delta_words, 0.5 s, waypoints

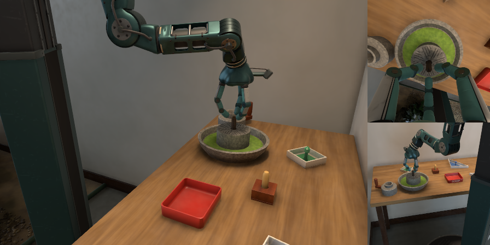R 151 271 766, 0 100 0, -55 0 -84, 29, tips 0 -23 153, 20 12 152, -20 11 152. Base. Camera 399, -1 37 93, 100 1 0

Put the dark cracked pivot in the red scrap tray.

R down 27 near 1 close 15t500509500i493496500m507496500 B500500500
